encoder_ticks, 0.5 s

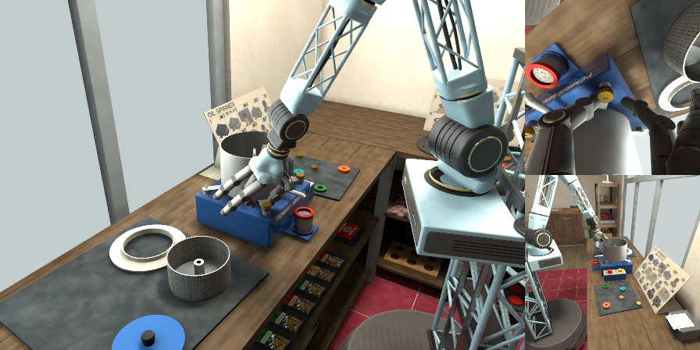R joints -26 21 -17 135 -29 14 1, 568 39 151, 26 -17 -95, 78 61 10, 34, tips 0 -33 177, 30 124 157, 0 25 178, -30 124 157. Torso joints 477. Base. Camera 374 1023 755, 17 -87 -46, -98 -20 1
1750,2281,1858,3583,1721,2210,2063,34,0,-33,177,30,124,157,0,25,178,-30,124,157,477,0,0,2048

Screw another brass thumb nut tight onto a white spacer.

1804,2255,1912,3626,1702,2168,1983,27,0,-24,175,30,123,158,0,25,178,-30,124,158,477,0,0,2049
